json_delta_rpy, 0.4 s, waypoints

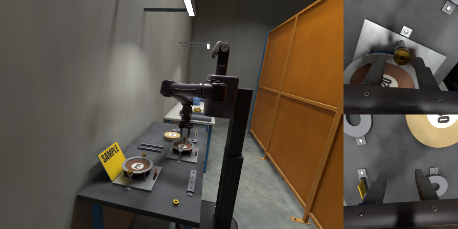R 299 -334 136, 0 0 -100, 100 0 0, 46. L 263 -74 113, 0 0 -100, -94 -34 0, 46. Base. Camera 134 1224 624, 18 -95 -25, -98 -20 7

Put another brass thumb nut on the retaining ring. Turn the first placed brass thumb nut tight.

{"right": {"position": {"x": 0.3, "y": 0.8, "z": 0.1}, "rotation": {"roll": 0.2, "pitch": 0.1, "yaw": 23.6}}, "left": {"position": {"x": -7.2, "y": 79.9, "z": 12.5}, "rotation": {"roll": 0.1, "pitch": 0.1, "yaw": 1.0}}, "base": {"forward": 0.0, "left": -0.2, "turn_left": 0.0}}
